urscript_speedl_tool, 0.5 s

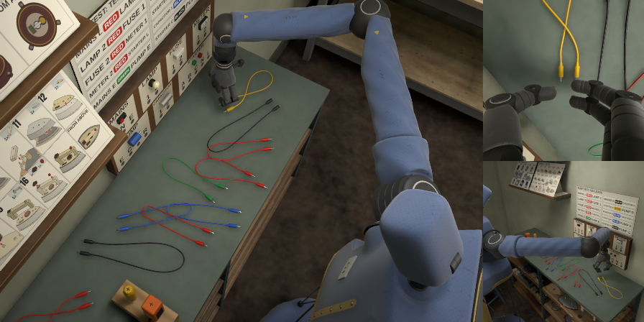R 30 1418 1058, 0 100 -1, 50 -1 -87, 22, tips 0 -23 159, 15 21 160, -15 21 160. Base. Camera 1489, 6 87 48, 100 -7 0

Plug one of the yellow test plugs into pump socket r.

speedl(in_tool([0.001, 0.001, 0.013, 0.00, 0.00, 0.00]), a=5)
rq_move(218)
set_thumb([0.000, 0.000, 0.000])
set_index([0.000, 0.000, 0.000])
set_middle([0.000, 0.000, 0.000])
set_base([0.000, 0.000, 0.000])
